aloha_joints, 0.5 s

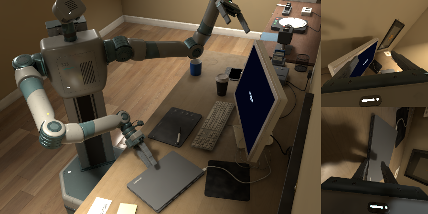R joints 75 -4 -110 104 -160 80 9, 558 219 40, 69 32 -65, 59 27 76, 50. L joints -13 72 95 89 -86 103 15, 331 770 544, 94 -11 -34, 10 -84 53, 128. Torso joints 648. Camera 1663 -55 1199, -77 24 -59, 33 94 -6
[-0.223, 1.262, 1.654, 1.561, -1.507, 1.801, 0.261, 1.00, 1.301, -0.076, -1.914, 1.809, -2.801, 1.397, 0.162, 0.39, 0.648]

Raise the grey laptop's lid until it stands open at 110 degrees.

[-0.223, 1.262, 1.654, 1.561, -1.507, 1.802, 0.261, 1.00, 1.330, -0.075, -1.887, 1.824, -2.770, 1.410, 0.149, 0.39, 0.648]
